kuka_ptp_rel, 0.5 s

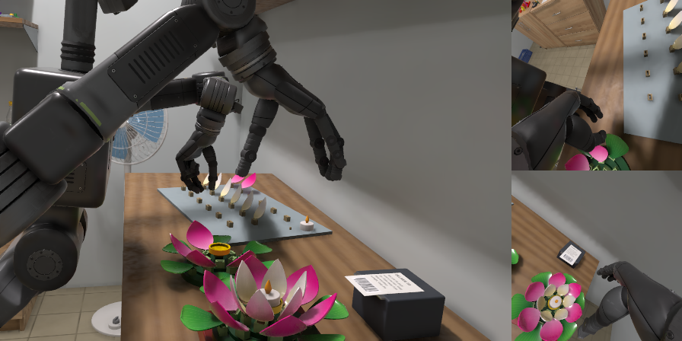R joints 130 99 -83 118 -87 94 -162, 329 -462 303, 0 0 -100, 100 0 0, 96, tips 15 -12 123, 21 106 124, 4 106 125, -13 107 122, -28 104 102. L joints 104 19 -90 119 114 -99 -122, 301 47 150, 24 -20 -95, 70 -64 31, 22, tips 15 -28 124, 24 -65 125, 7 -65 125, -10 -40 66, -21 -39 59. Torso joints 245. Base. Camera 129 -1041 425, 26 94 -21, 97 -25 6

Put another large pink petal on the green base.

R: PTP_REL {A1 0.07, A2 0.05, A3 0.09, A4 -0.22, A5 0.08, A6 0.08, A7 -0.23}
L: PTP_REL {A1 1.91, A2 19.66, A3 -3.13, A4 -3.65, A5 2.21, A6 5.44, A7 21.00}
L: GRIP(21.7)
SET_torso({t1 -0.9})
